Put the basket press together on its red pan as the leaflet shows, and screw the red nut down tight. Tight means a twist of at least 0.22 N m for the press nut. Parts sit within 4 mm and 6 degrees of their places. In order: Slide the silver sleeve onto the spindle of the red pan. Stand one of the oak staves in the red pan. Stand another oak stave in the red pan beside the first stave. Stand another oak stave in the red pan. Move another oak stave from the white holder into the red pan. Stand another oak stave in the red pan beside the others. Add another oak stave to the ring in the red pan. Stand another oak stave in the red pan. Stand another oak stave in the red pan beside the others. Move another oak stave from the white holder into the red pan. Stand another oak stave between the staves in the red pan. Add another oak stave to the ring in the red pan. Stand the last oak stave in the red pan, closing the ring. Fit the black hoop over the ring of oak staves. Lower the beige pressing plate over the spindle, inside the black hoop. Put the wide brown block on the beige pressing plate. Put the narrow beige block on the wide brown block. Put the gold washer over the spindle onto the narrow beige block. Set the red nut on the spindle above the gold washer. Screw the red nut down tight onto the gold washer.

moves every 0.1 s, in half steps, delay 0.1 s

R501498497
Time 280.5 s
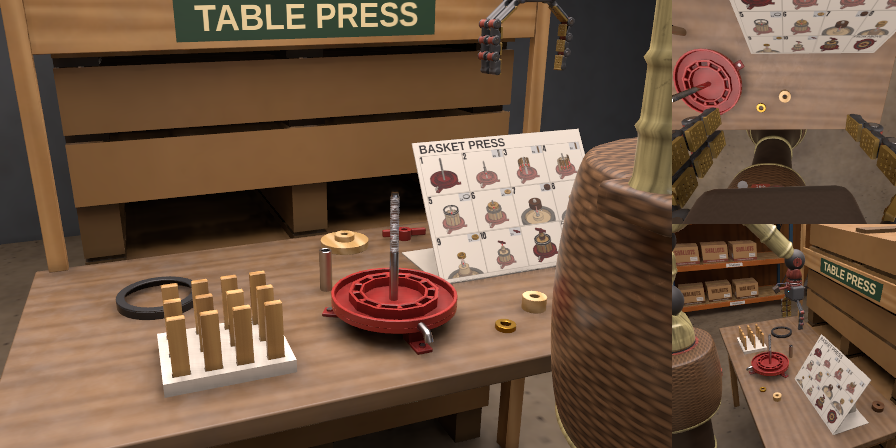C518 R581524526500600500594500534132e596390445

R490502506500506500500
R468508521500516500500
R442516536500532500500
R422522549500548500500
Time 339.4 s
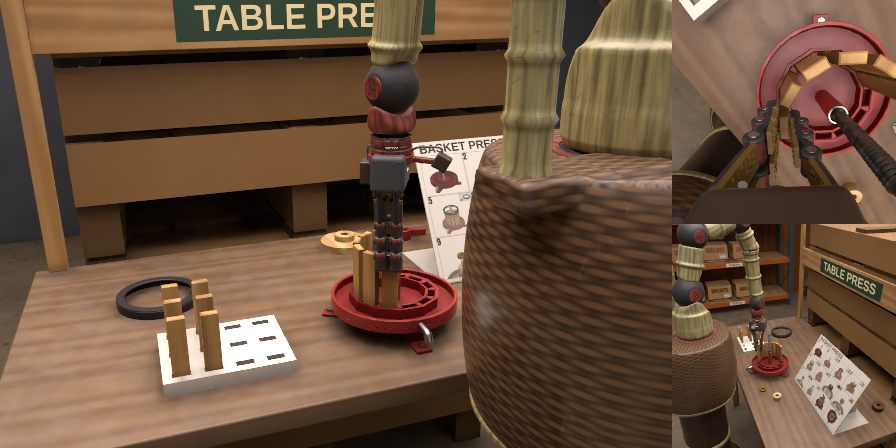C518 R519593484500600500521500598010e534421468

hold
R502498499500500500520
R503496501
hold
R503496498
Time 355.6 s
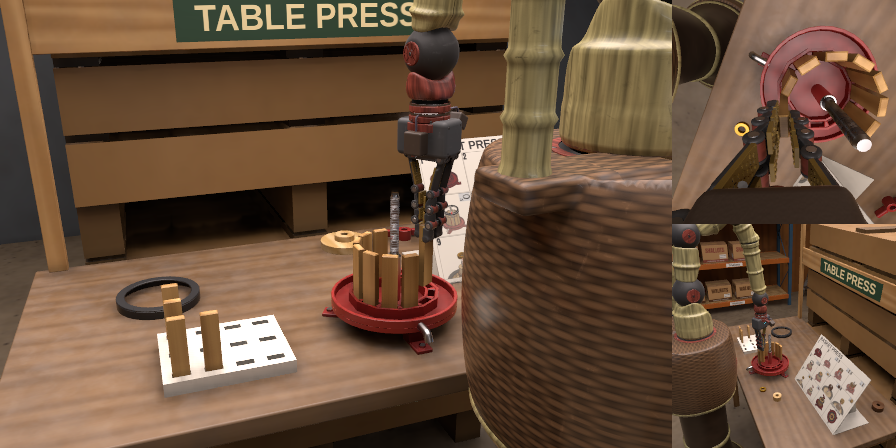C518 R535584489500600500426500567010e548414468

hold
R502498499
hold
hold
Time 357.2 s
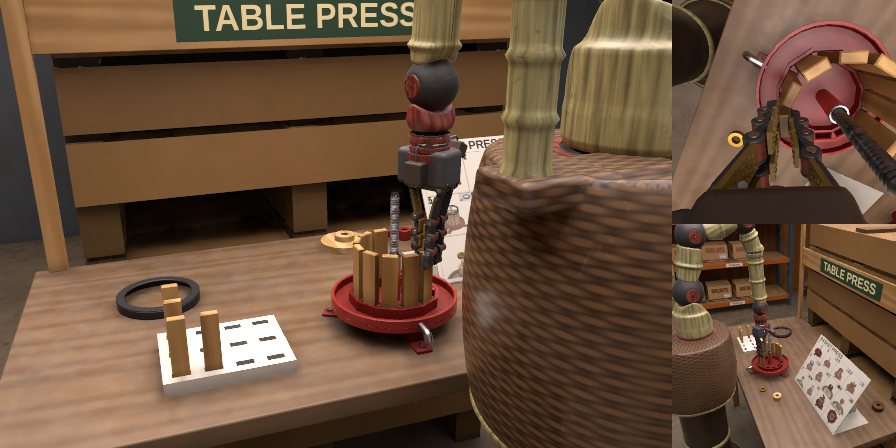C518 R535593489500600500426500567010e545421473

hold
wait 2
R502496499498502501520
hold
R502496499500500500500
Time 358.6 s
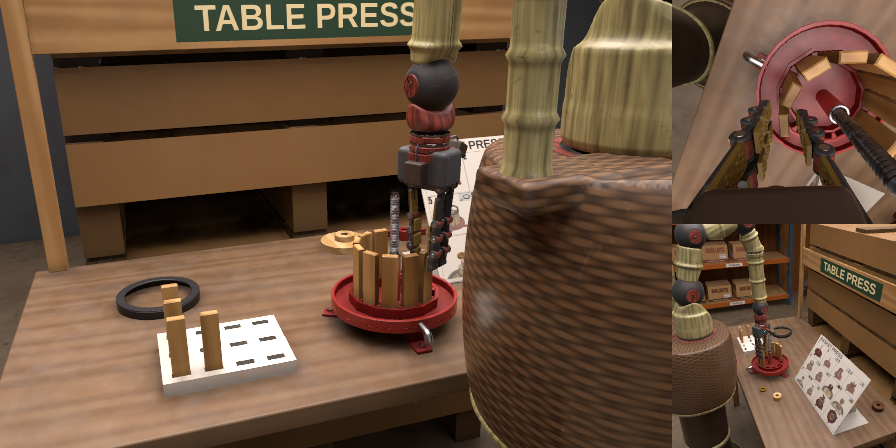C518 R535593489500600499426501567030e545421473

hold
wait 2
R501472497
R496444493
R473424481500504500500
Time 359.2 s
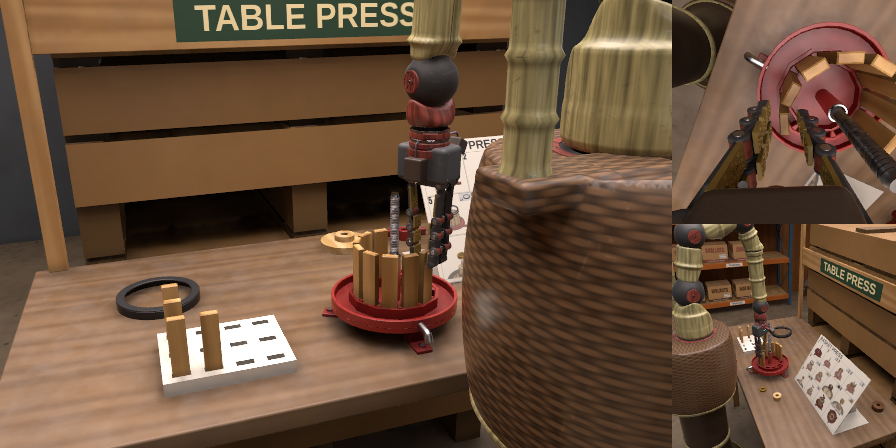C518 R534588489500600500426500567030e547416470

R450428464500510500500
R425454453500512500500
R410484444498514501500
R403504440498518501500
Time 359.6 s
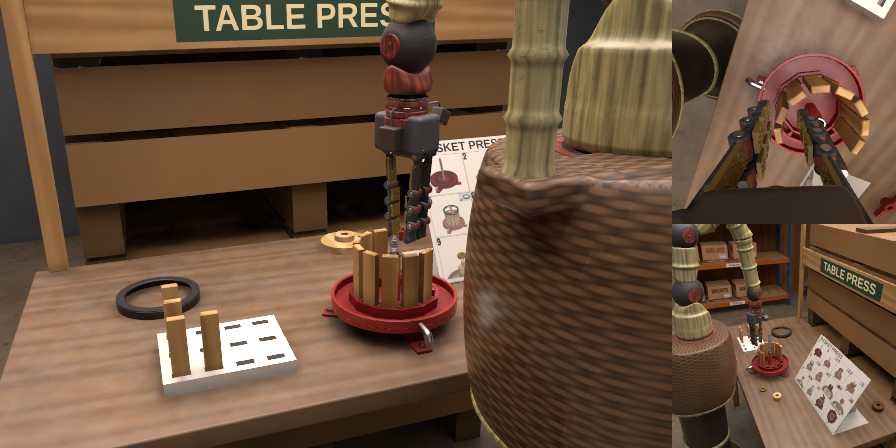C518 R520578480500600500432500573030e541409458

R405510439498520501500
R405512439498520501500
R405512439498522501500
R403512440498522504500
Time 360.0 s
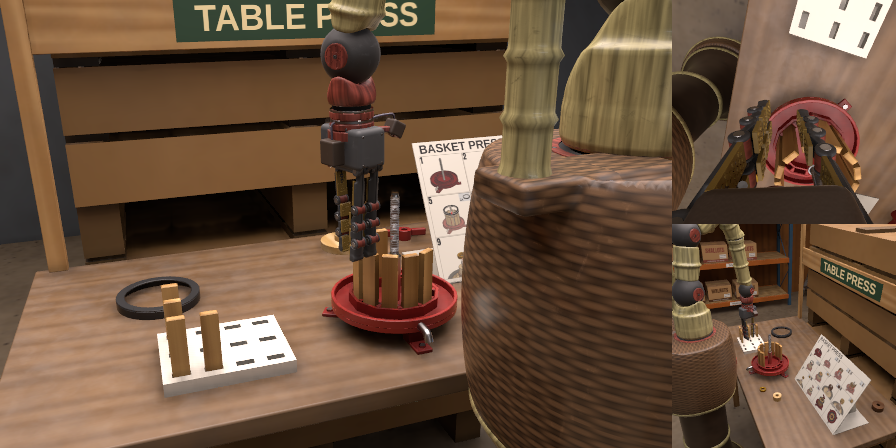C518 R499581468502600501444500583030e527413449

R403512443498522504500
R400512447499522503500
R399512452499520503500
R394512460499518503500
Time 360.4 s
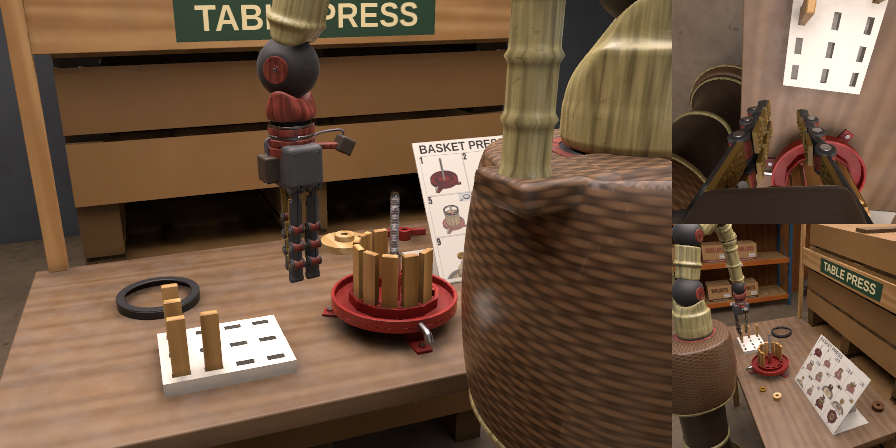C518 R478584457501600501457499590030e515418442

R394512469497518502500
R398512483498516504500
R408516493499512503500
R433518500
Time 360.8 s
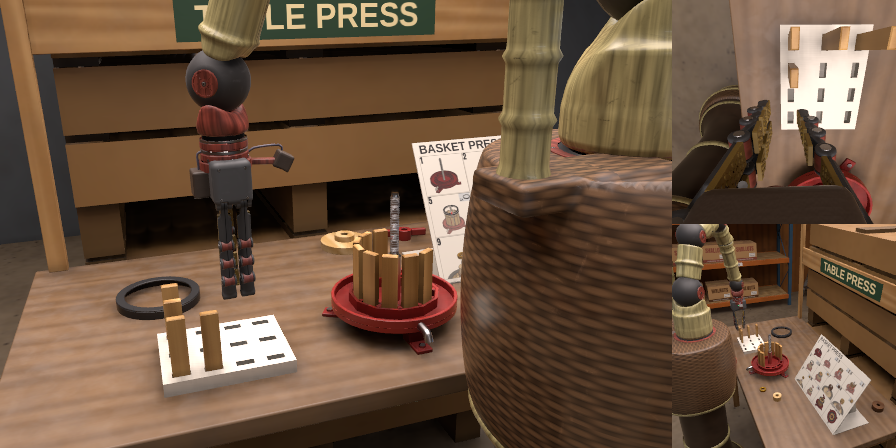C518 R456588453501600500467500594030e504426439

R461520500499502503500
R484512500499502503500
hold
hold
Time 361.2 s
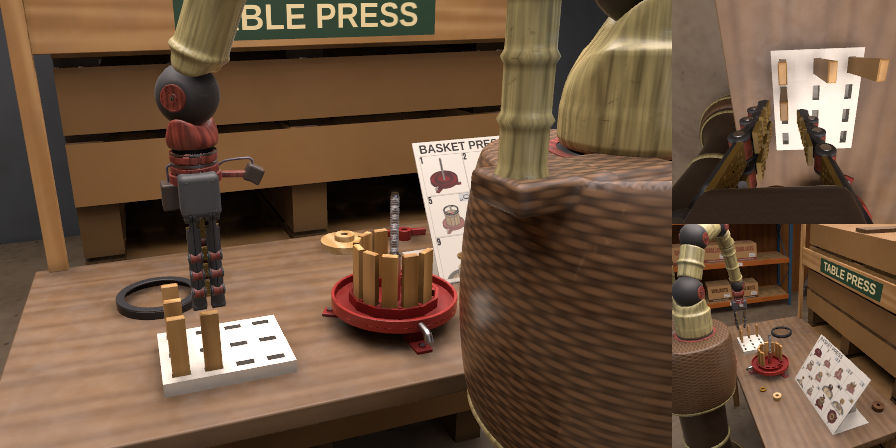C518 R450591453500600500469500595030e501430439

R503496498
R502500496
R501512497
R502524499
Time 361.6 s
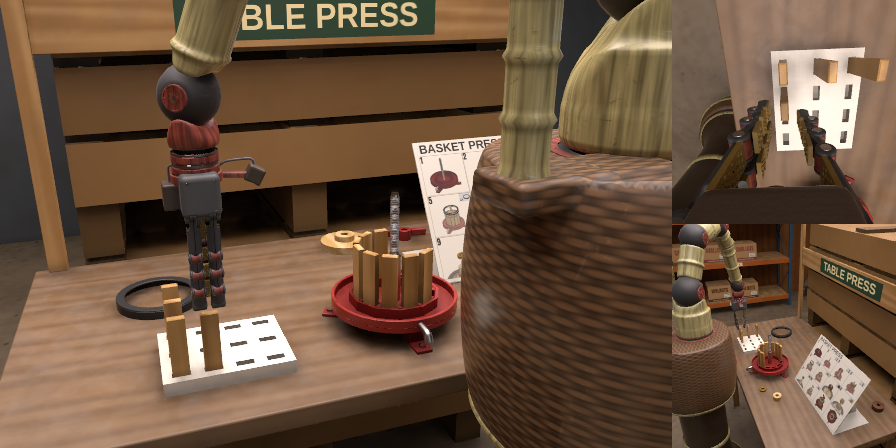C518 R450592453500600500469500595030e500431439

R503534501
R503538501500500500470
R503534498
R503522498
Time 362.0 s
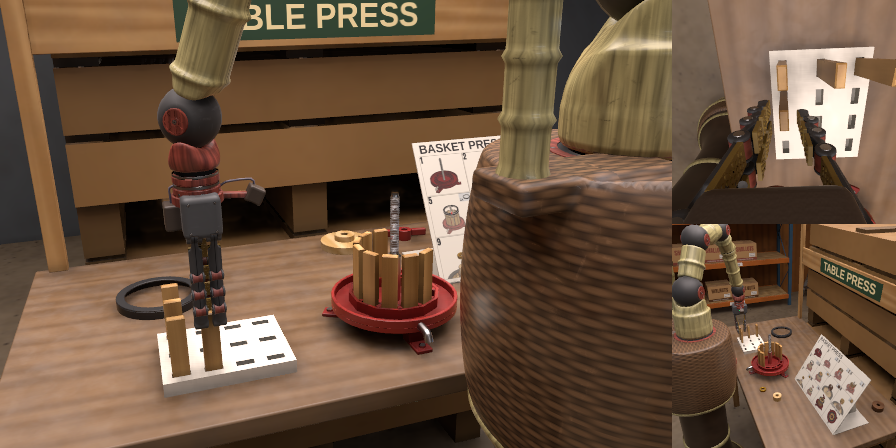C518 R450601453501600500469500595030e497437440

R503508498
hold
hold
hold
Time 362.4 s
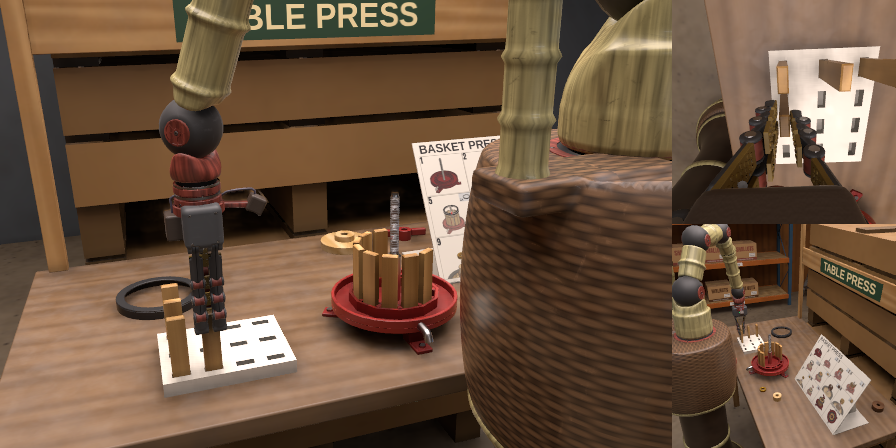C518 R450602453500600500469500595011e496439440

R502498499
hold
hold
R504472500
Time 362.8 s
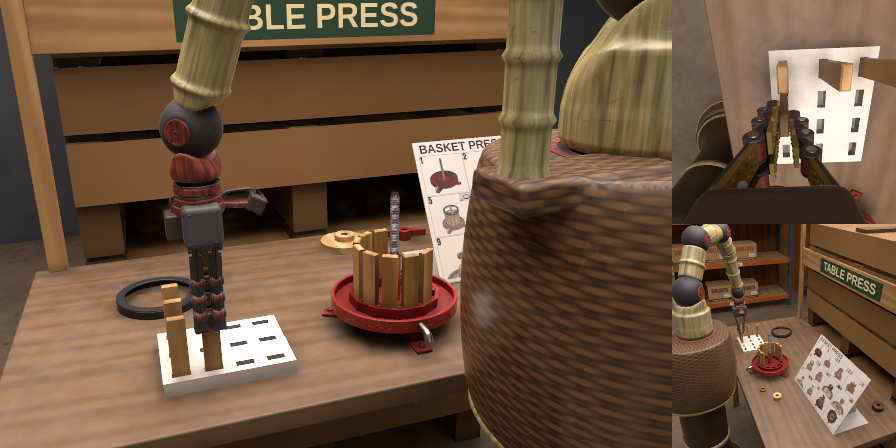C518 R450602453500600500469500595010e496439440

R507444500501502502500
R524418505500510500500
R547410510499518498500
R570416517500526500500
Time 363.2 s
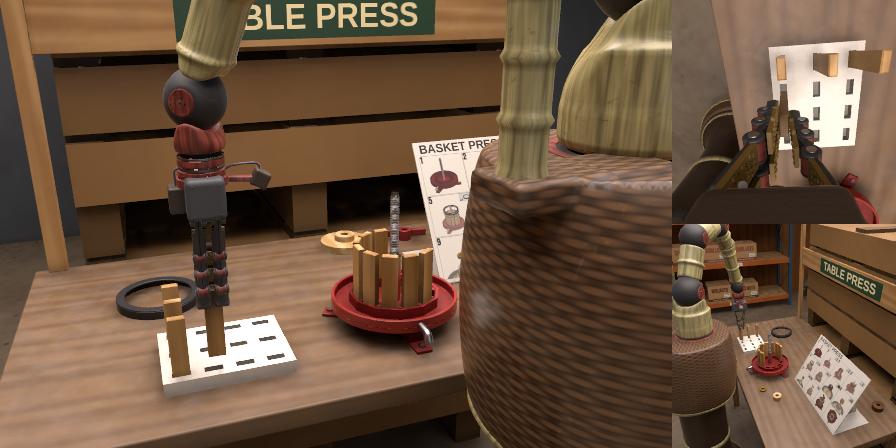C518 R455588454499600500475500597010e505426439

R586434522500532500500
R596452523499534498500
R597462525498536497500
R595466524501538497500
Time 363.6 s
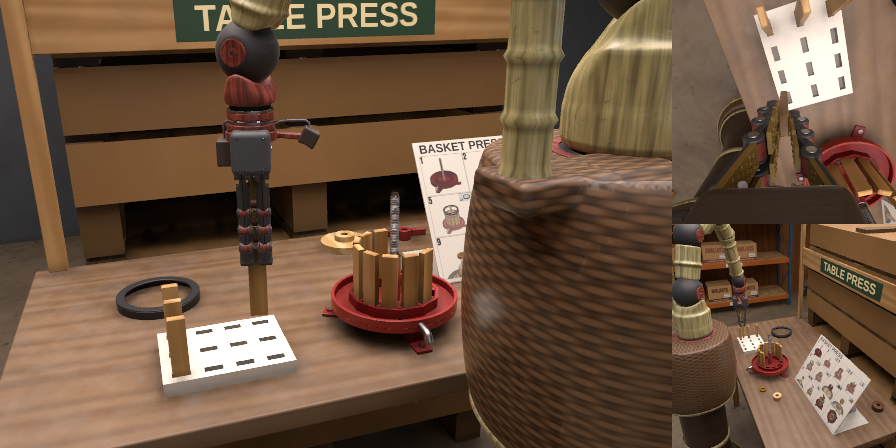C518 R474577459499600500499500600010e519414442

R591468521501538497500
R588470521501538497500
R586472522499538498500
R583472524499538498500
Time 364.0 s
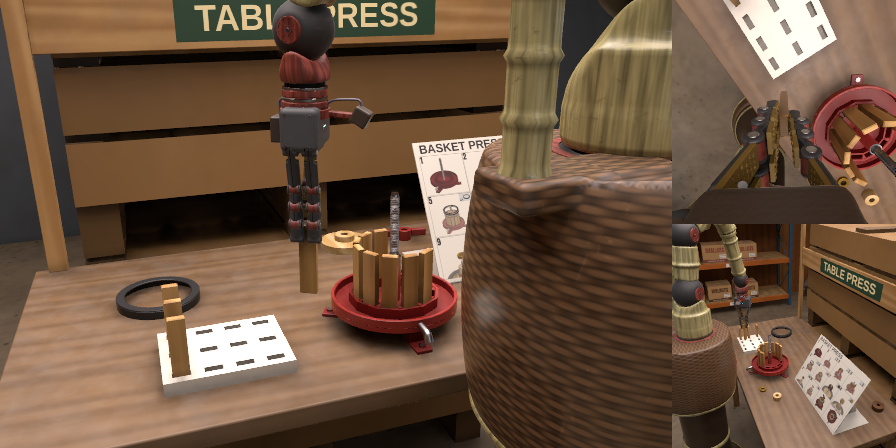C518 R491570464499600500526500596010e531406443

R581472525501538497500
R579470528501538497500
R578470531501538497500
R577470534501538497500
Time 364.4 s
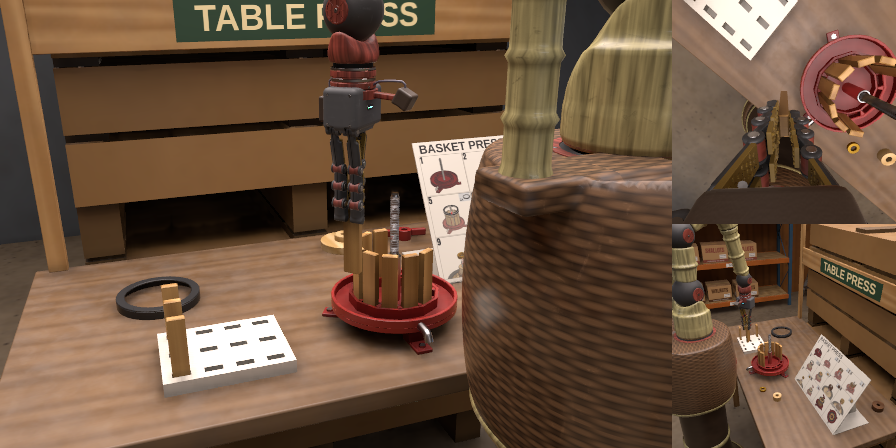C518 R508565470499600500552501586010e543400444

R575470538501538497500
R574470545501538497500
R571470551501538497500
R567468561502538499500
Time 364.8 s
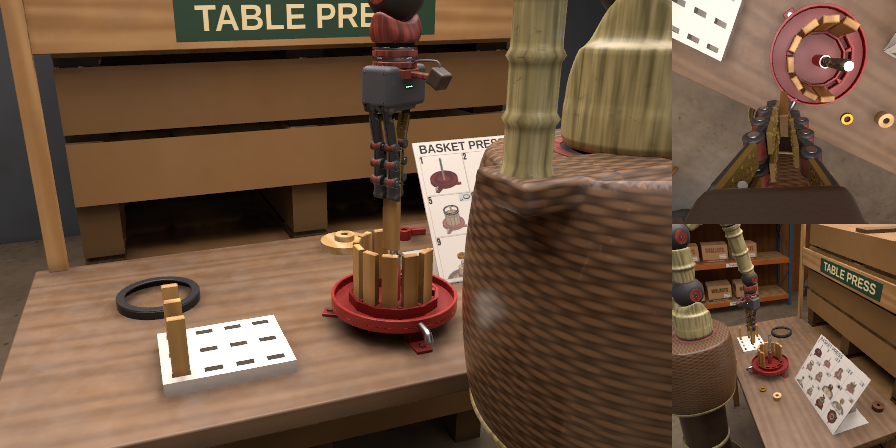C518 R522559479499600500573501568010e554396446

R563468572502538499500
R556476585501538497500
R552492590501536497500
R542526582501534497500
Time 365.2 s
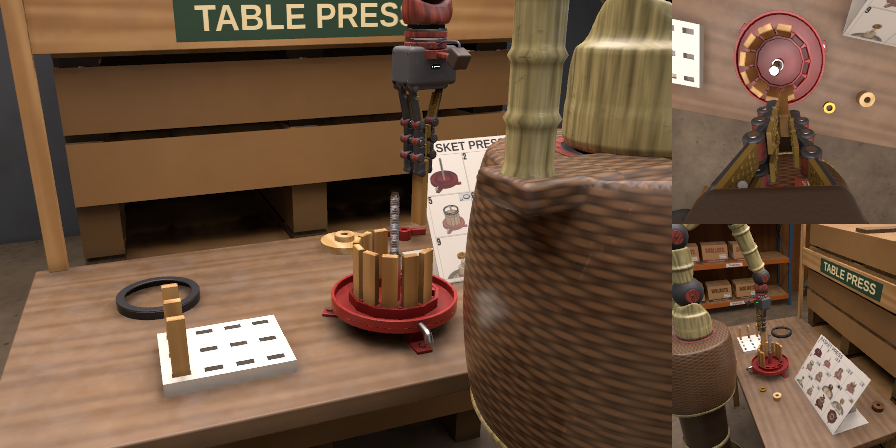C518 R534555496499600499589501546010e561395451

R533564562501530497500
R520592535502520499500
R510600513504512500500
R504588500
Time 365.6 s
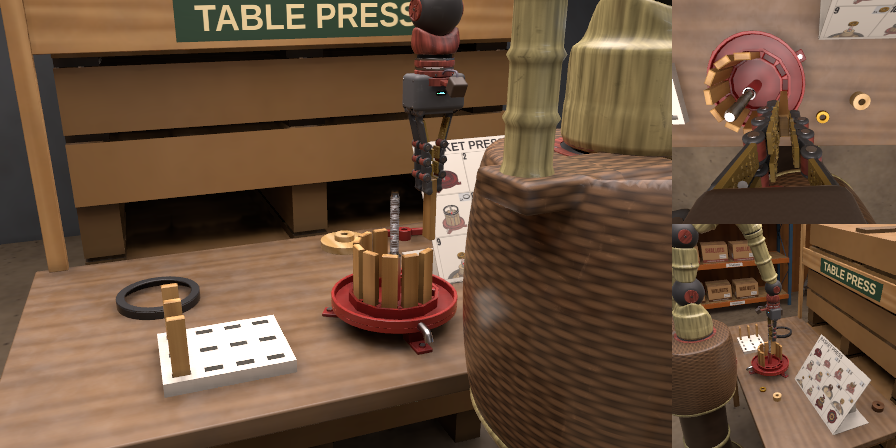C518 R538572505500600499595500532010e556406468

R502572496
R502552496
R503538498
R502520499
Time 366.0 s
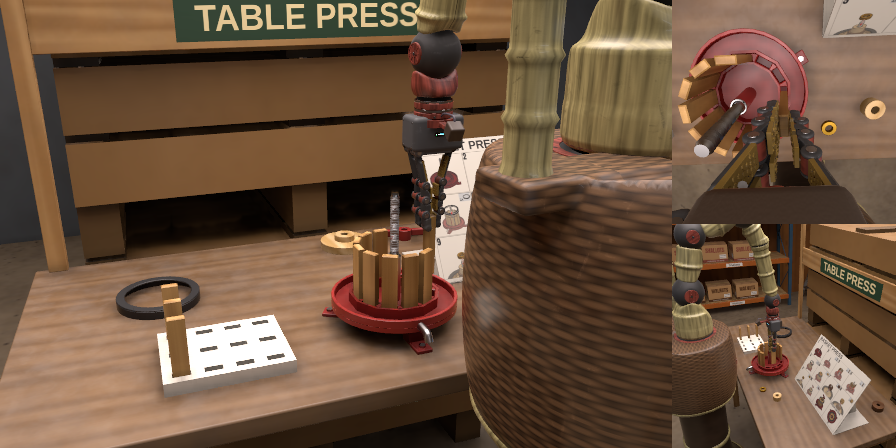C518 R538584505500600500595500531010e553415475

hold
hold
R503496498
R503498498
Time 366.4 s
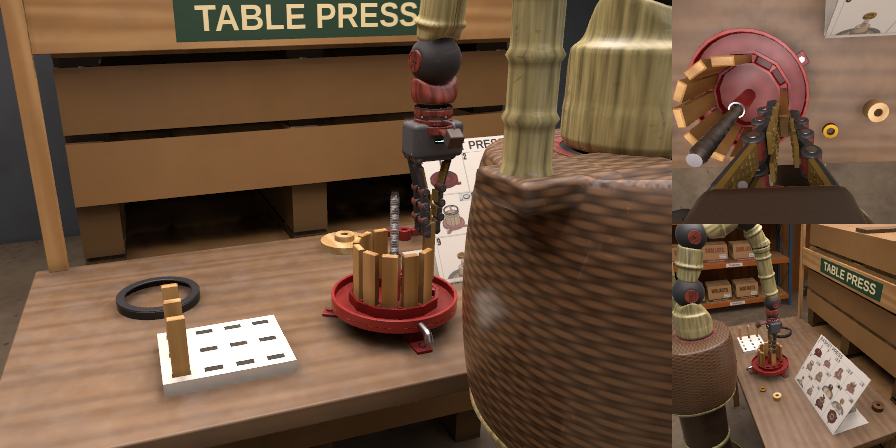C518 R538585505500600501595500531010e552416476

R503508501498500501500
R503518501
R503520501
R503514501
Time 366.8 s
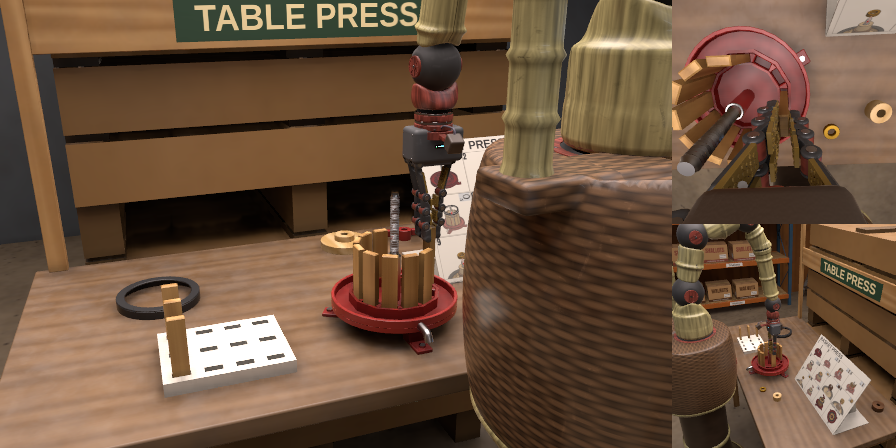C518 R538589505500600500595500531010e552419478

R503514498
R502516496
R502514499
R502510499
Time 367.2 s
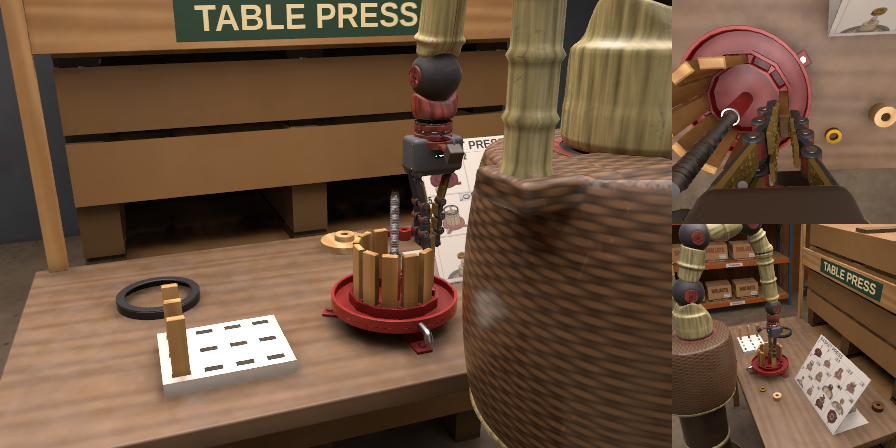C518 R538593505500600500595500531010e551422480

hold
hold
hold
R503498498500500500520
hold
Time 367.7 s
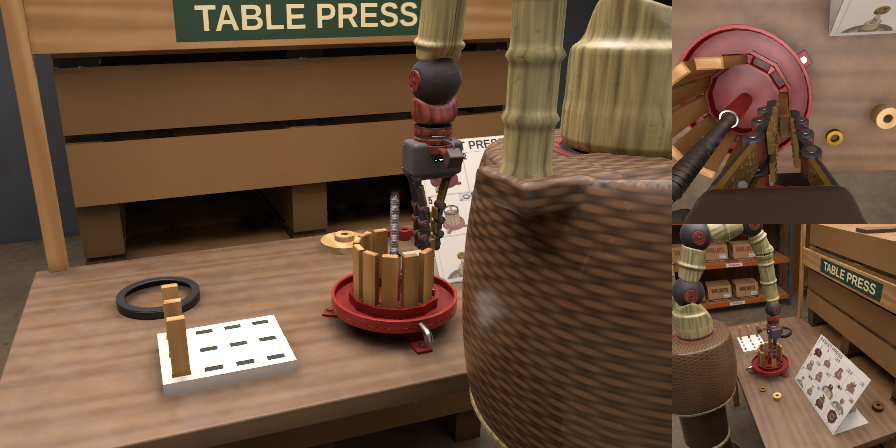C518 R538593505500600500595500531010e550423481

R502496499
hold
hold
hold
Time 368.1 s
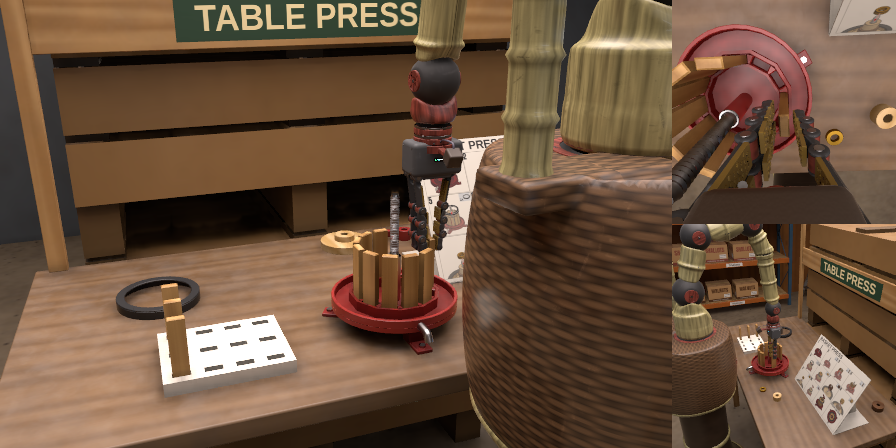C518 R538593505500600500595500531029e550423481

hold
hold
R503472498
R503442498
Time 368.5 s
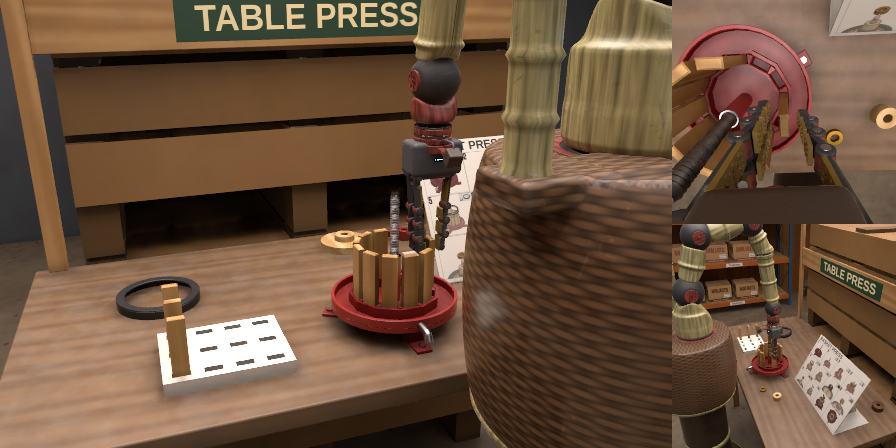C518 R538592505500600499595500531030e551421480

R503410501
R502394496
R493386495500490500500
R477392488500480500500
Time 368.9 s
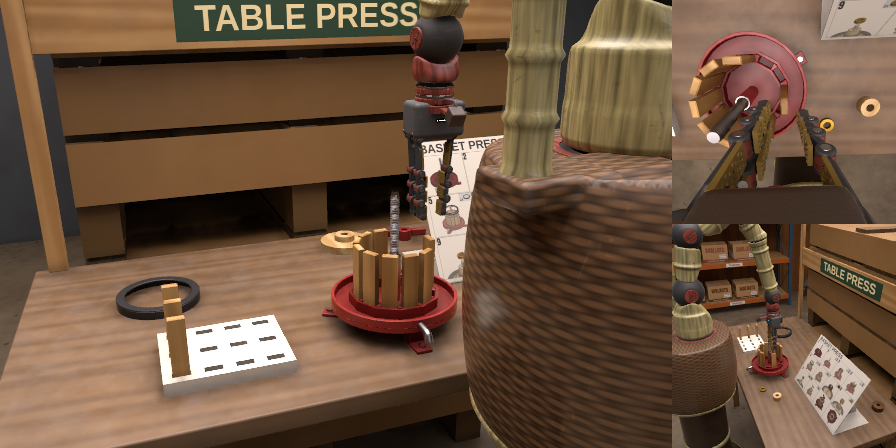C518 R538571505499600501594501534030e557406467

R449412479499472498500
R424438468497466499500
R407466463497462499500
R402486462498462501500
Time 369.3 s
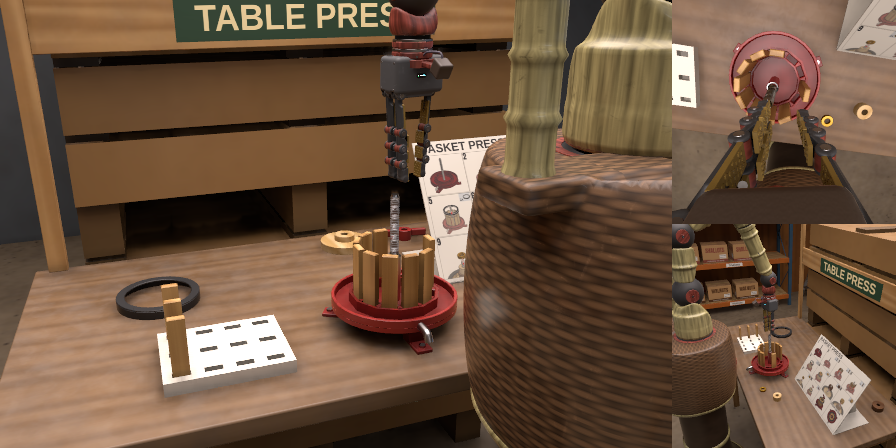C518 R523557499500600500584500554030e554398455

R406496462498462501500
R413500460498462501500
R416504463499460503500
R418508462499460503500
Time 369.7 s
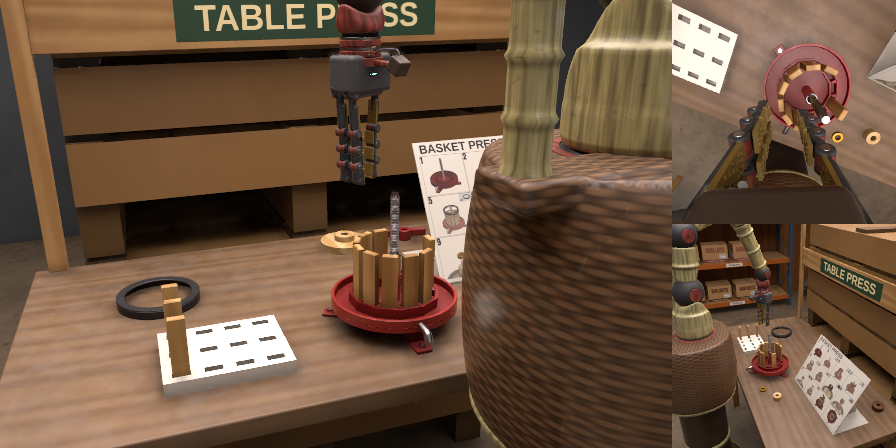C518 R504558491501600500566499575030e544400452

R420510465499460503500
R420514465499462503500
R421518467498462501500
R423522466498460501500
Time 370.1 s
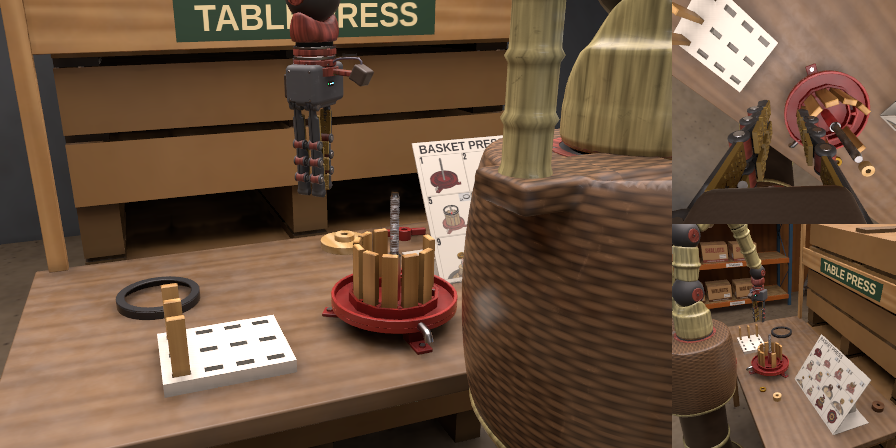C518 R486561484501600500542500591030e533404451

R424526468499460503500
R425528467499462503500
R423532466499462503500
R422536464499460503500
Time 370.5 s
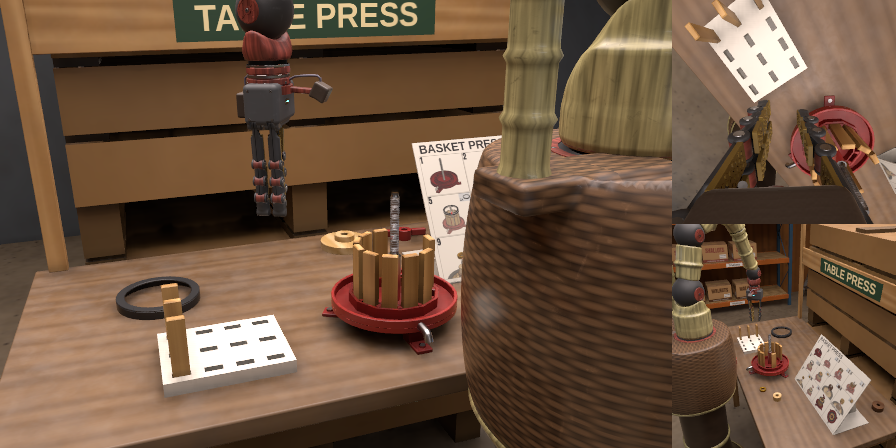C518 R470567478501600500515500599030e521411449

R419542464499460503500
R417546465501462502500
R412550463501464502500
R411552461499466503500
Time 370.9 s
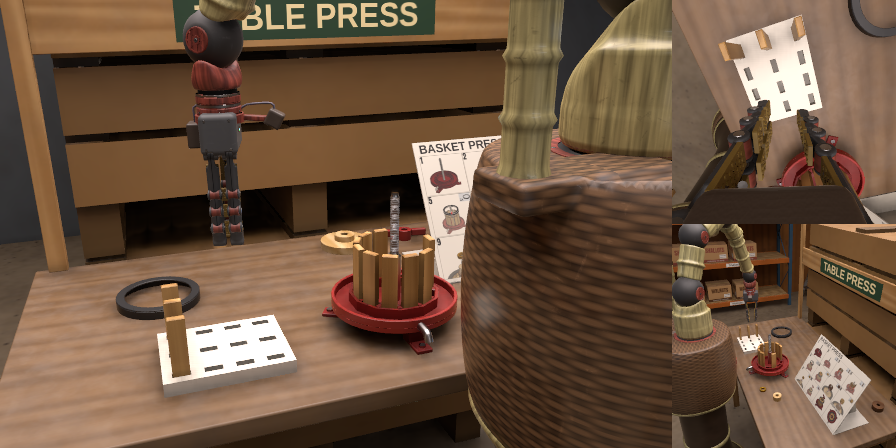C518 R452577471501600500487500599030e508422447

R416552463499470503500
R426550469499474503500
R449542476499484503500
R470532485499492503500
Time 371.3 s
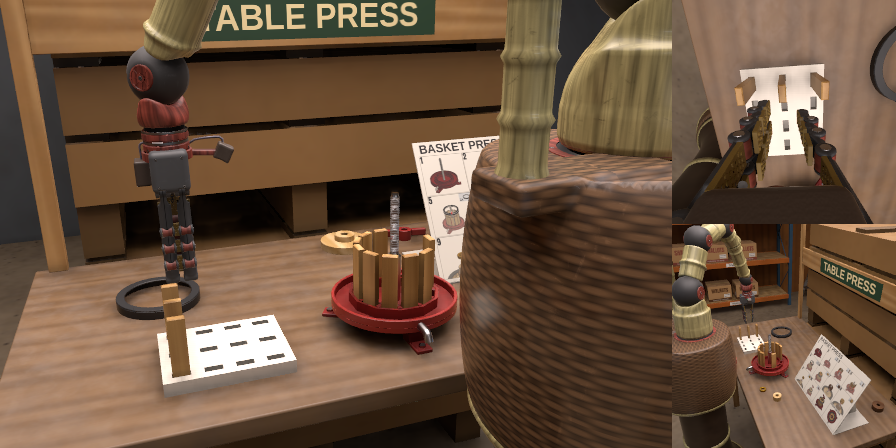C518 R436588464501600500470501595030e496435444

R489516493
hold
hold
hold
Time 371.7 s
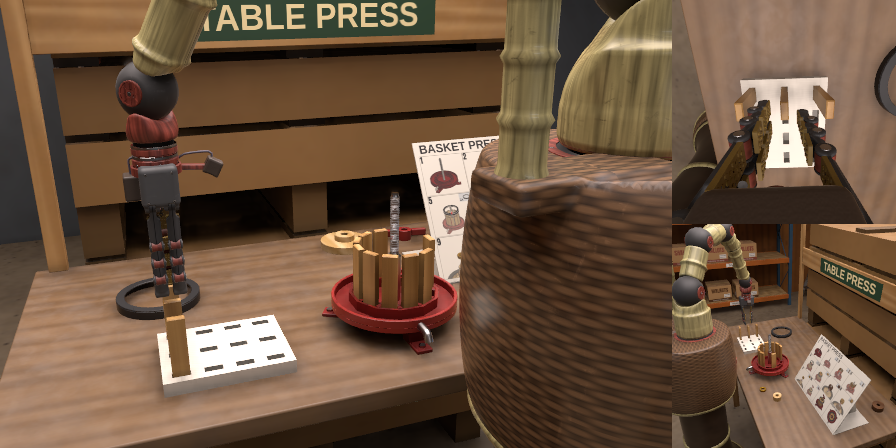C518 R434591463500600500468501595030e495437444

R502512499
R502528499
R503540498
R502538499501502502470
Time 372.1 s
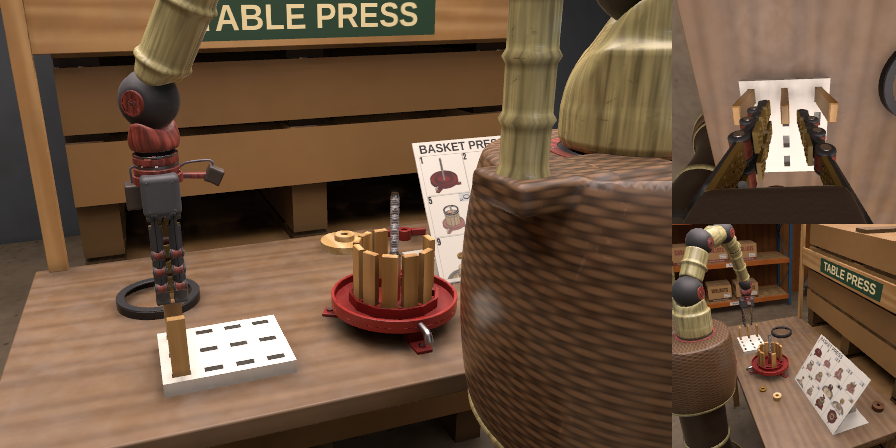C518 R434596463500600499468501595030e493441445

R503532498
R503522498
hold
hold
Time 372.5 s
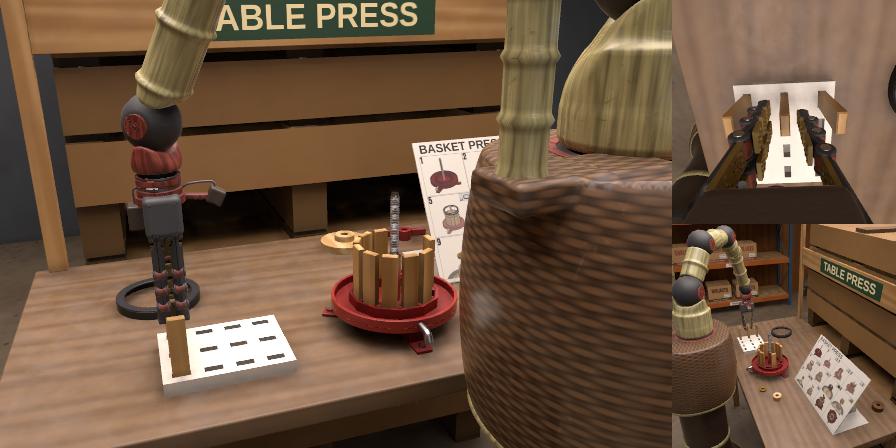C518 R434602463500600500469500595027e491445445

R503496501
hold
hold
hold
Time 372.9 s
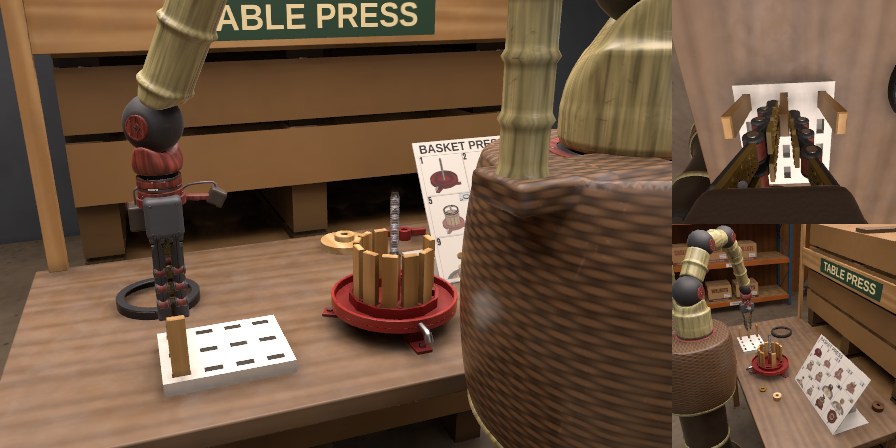C518 R434602463500600500469500595010e491445445

R502470499
R503440498
R512410500500494500500
R531400501500486500500
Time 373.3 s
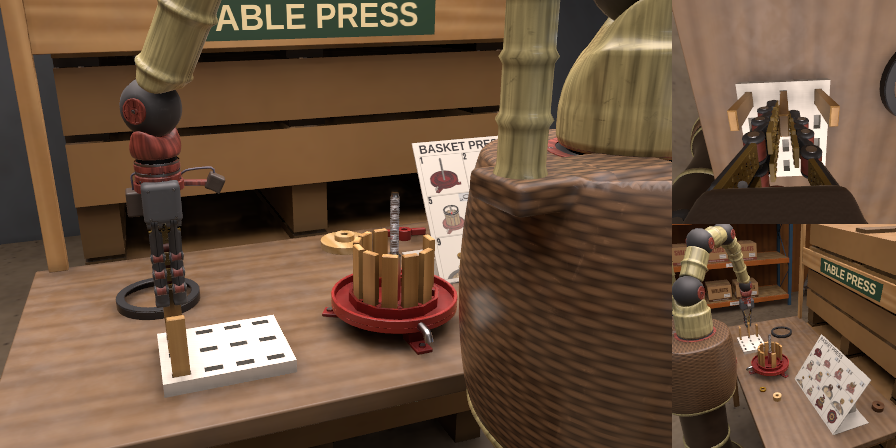C518 R435592463499600500468500595010e495437444

R553402508500482500500
R577418513501478497500
R593442518501476497500
R603460519501474497500
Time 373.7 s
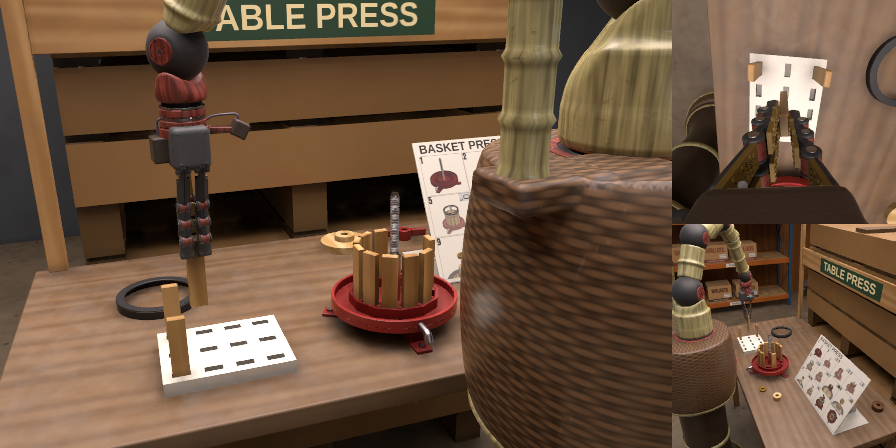C518 R449575466499600500454499589010e508420444

R610470519499470498500
R610472519499468498500
R613472520501468497500
R613472520501468497500
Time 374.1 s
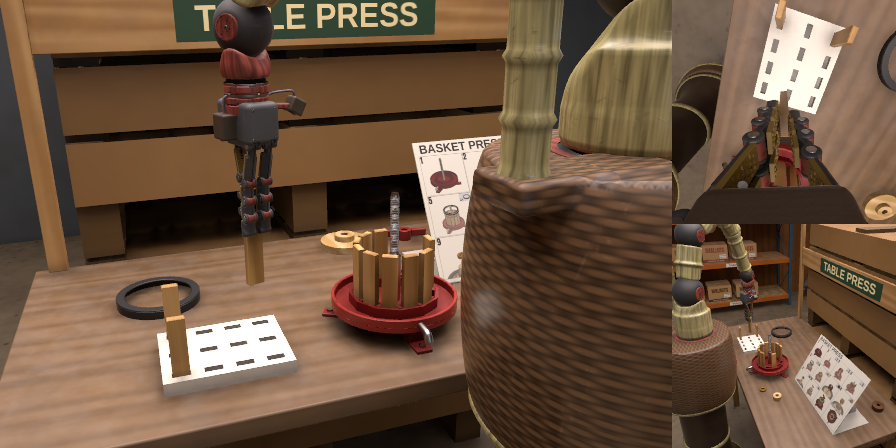C518 R472570470499600500435499576010e522410446

R610470519501466497500
R611472521501466497500
R611472524501468497500
R610472527501468497500
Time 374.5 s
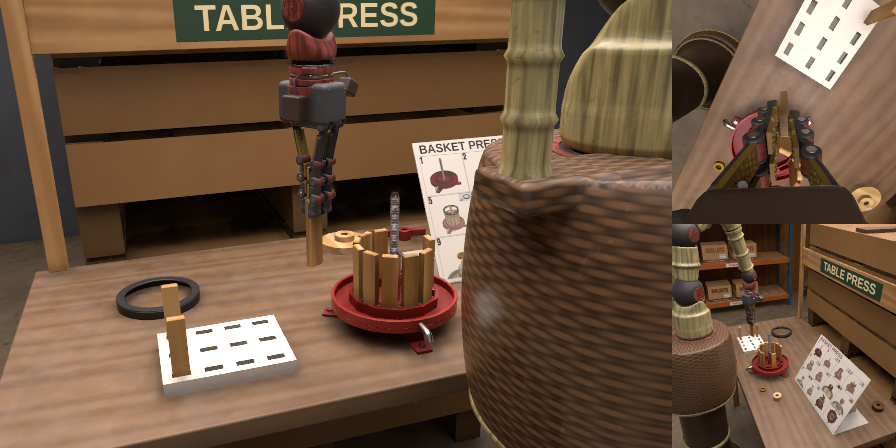C518 R495564475499600499419499558010e537402447

R609472529501468497500
R609472532501468497500
R607472538502470496500
R604474544502474496500
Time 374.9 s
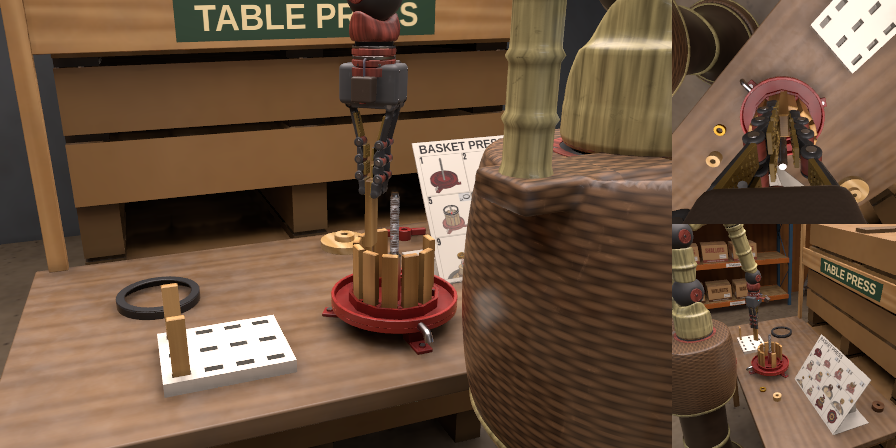C518 R517559482499600499408499538010e551396447

R598478554501476497500
R590484559501478497500
R574500552501484497500
R554518538502490496500
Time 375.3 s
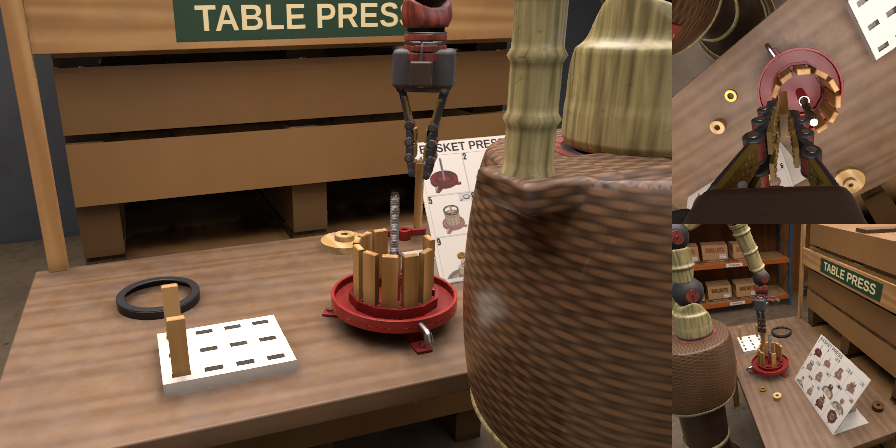C518 R535556493499600499403499524010e561395451

R531530521502494496500
R512530509502496499500
R505518501
hold
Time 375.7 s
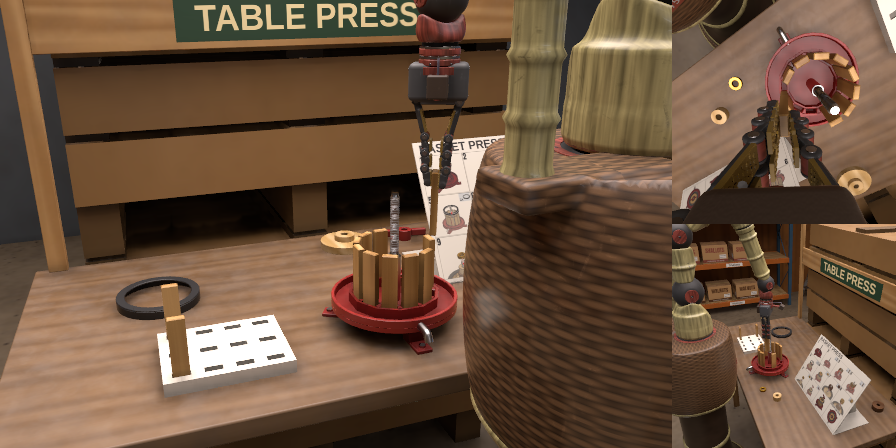C518 R539562496500600499402500521010e560398457

hold
hold
R503512498
R502530499
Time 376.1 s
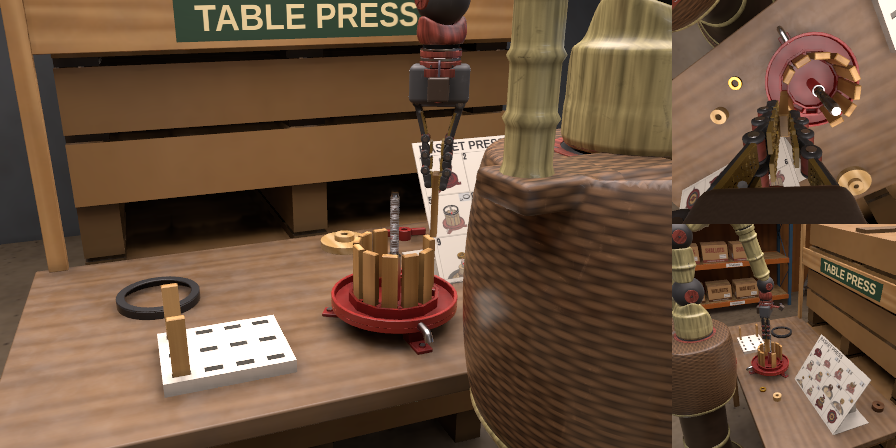C518 R539563496500600500402500521010e560399457

R502556499
R502572499500500500500
R503580498
R502578499
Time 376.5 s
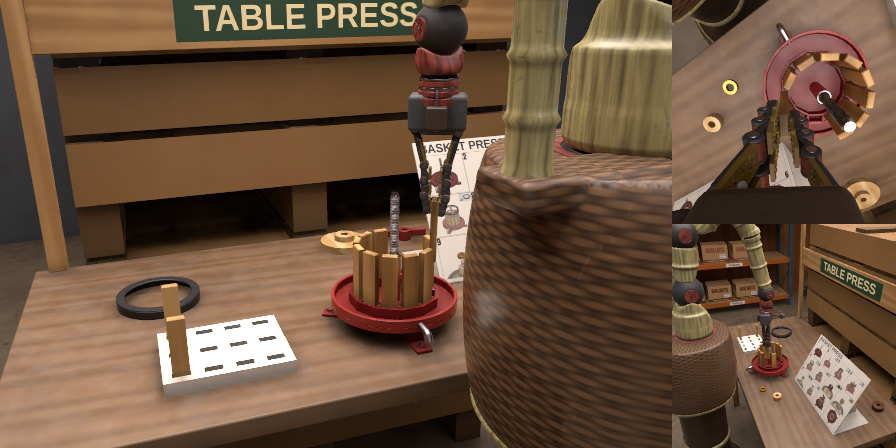C518 R539578496500600499402501521010e554409468

R503562498
R502542496
R502524496
R503516498
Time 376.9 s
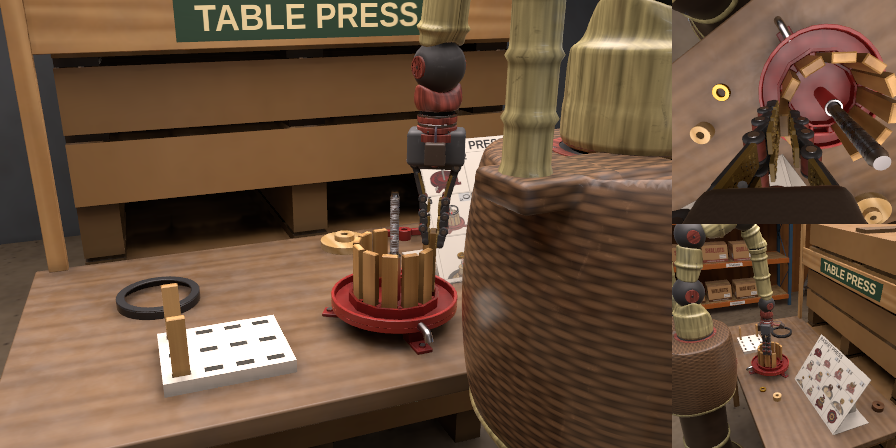C518 R539589496500600499402500521010e550417475

R503516501
R502518499
R502514499
R502508499
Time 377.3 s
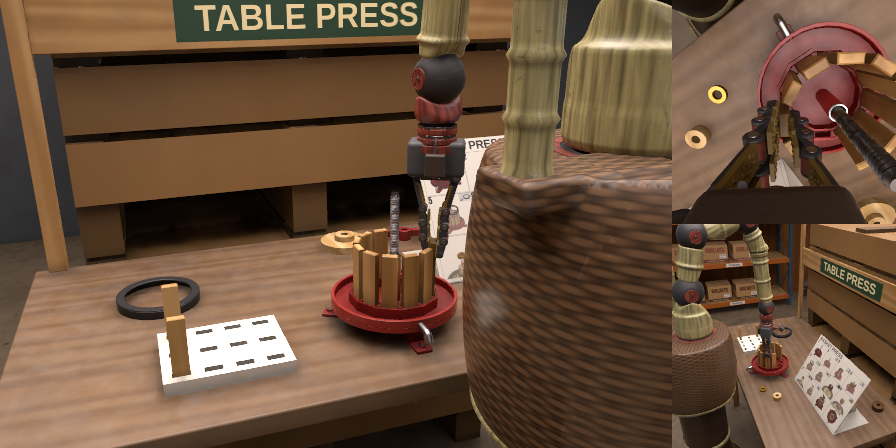C518 R539592496500600499402500521010e549421477

R502504499
R503500498
hold
hold
R502496499500500500520
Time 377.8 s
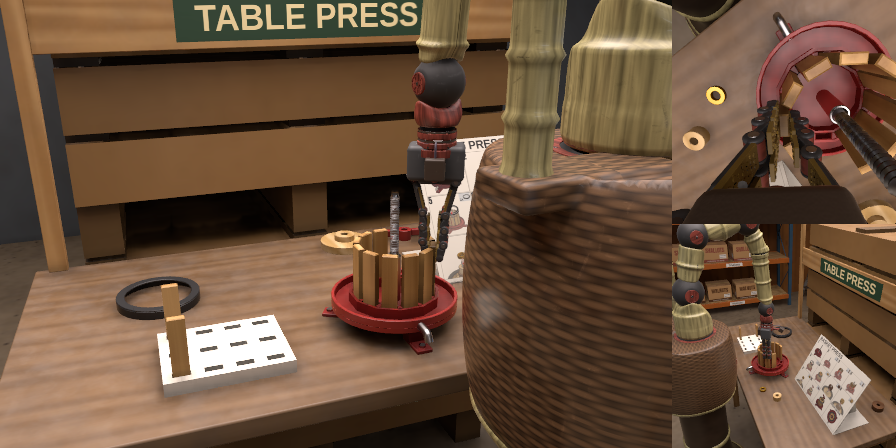C518 R539593496500600499402500521010e549422477

hold
hold
hold
hold
